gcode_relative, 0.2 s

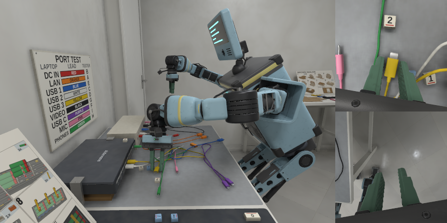R 511 -260 207, 3 2 -100, 35 -94 0, 23. L 575 409 16, 4 35 -94, 99 -14 -1, 23. Base. Camera 513 1049 398, 2 -97 -25, -100 -2 -3

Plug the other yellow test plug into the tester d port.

T2 G91 G1 X0.0 Y0.0 Z0.0 A0.0 B0.0 C0.0 S0.9
